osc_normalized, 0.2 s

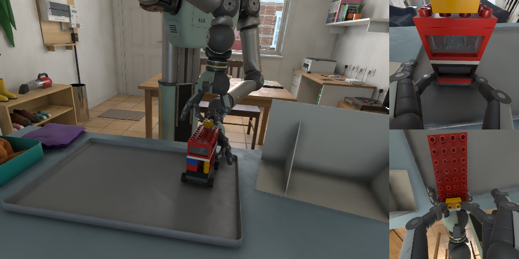R 454 -223 173, -4 -3 -100, -74 -67 5, 26, tips 0 -23 145, 23 78 145, 0 21 146, -23 85 142. L 452 -221 48, 62 -65 -44, -74 -66 -7, 58, tips 0 39 145, 23 -77 145, 0 -36 147, -23 -78 145. Base. Camera 984 -638 410, -76 52 -38, 54 84 6

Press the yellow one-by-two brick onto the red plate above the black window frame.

[0.007, -0.002, -0.001, 0.000, 0.000, 0.000, 0.83, 0.000, 0.000, 0.000, 0.000, 0.000, 0.000, 0.000, 0.000, 0.000, 0.000, 0.000, 0.000, 0.000, 0.000, 0.000, 0.000, 0.000, 0.000, 0.32, 0.000, 0.000, 0.000, 0.000, 0.000, 0.000, 0.000, 0.000, 0.000, 0.000, 0.000, 0.000, 0.000, 0.000, 0.000]
